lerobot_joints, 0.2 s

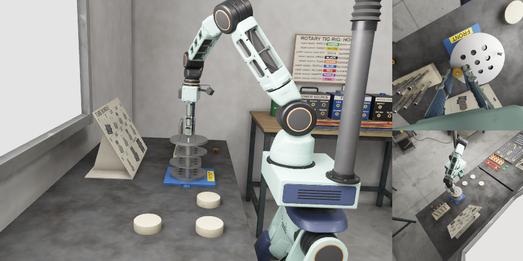R joints 3 32 -56 104 32 60 118, 362 -334 1039, 1 0 -100, 17 99 0, 28. Torso joints 397. Base. Camera 326 1034 1360, 1 -97 -23, -100 -2 4
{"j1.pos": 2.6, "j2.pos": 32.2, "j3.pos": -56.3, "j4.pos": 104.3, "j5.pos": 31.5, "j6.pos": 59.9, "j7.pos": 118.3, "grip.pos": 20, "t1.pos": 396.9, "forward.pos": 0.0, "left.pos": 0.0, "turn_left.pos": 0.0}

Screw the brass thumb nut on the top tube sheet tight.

{"j1.pos": 2.5, "j2.pos": 32.3, "j3.pos": -56.5, "j4.pos": 104.3, "j5.pos": 31.7, "j6.pos": 59.9, "j7.pos": 119.1, "grip.pos": 38, "t1.pos": 397.0, "forward.pos": -0.2, "left.pos": -0.1, "turn_left.pos": 0.0}
